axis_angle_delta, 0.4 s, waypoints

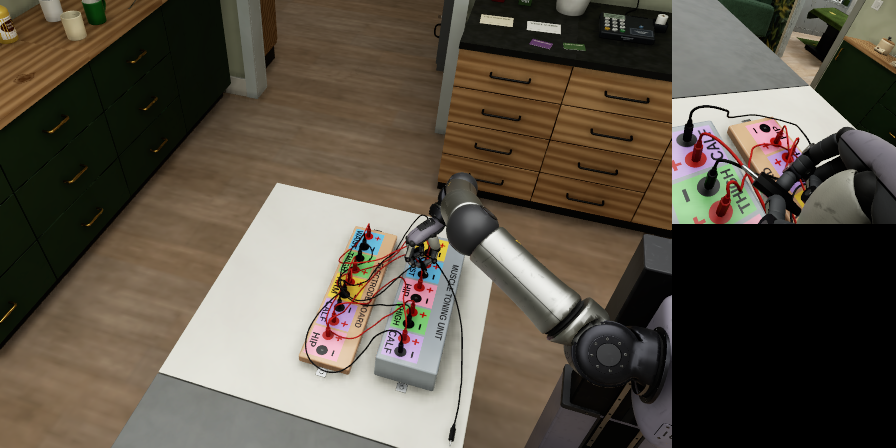R -197 -494 188, 36 19 -91, 48 -88 0, 0, tips 15 30 90, 15 47 92, 5 38 53, -8 36 47. Base. Camera 709 -392 1185, -68 -23 -69, -33 94 1

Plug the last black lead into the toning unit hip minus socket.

position: -3.3 -0.6 0.0; rotation: -0.17 0.79 -0.59 0.4; thumb: 0.4 2.5 -1.8; index: 0.6 -2.4 -2.0; middle: 0.0 0.0 0.0; ring: 0.0 0.0 0.0
base: 2.3 0.6 0.3
